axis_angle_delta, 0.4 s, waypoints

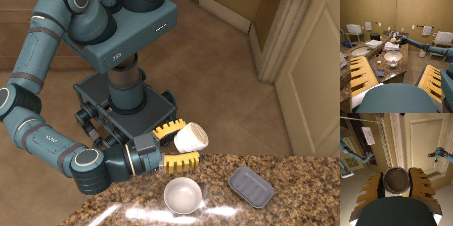R 657 -300 347, 47 88 2, -88 47 0, 49. L 542 194 470, 18 -98 -7, -98 -18 -11, 87. Camera 834 -550 890, -39 42 -82, 72 70 2

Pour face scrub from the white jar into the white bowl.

right position: -0.1 0.2 -16.8; rotation: -0.82 0.56 -0.08 0.4; gripper: 4.0
left position: -0.2 0.2 0.0; rotation: -0.53 -0.84 0.05 0.1; gripper: 8.7
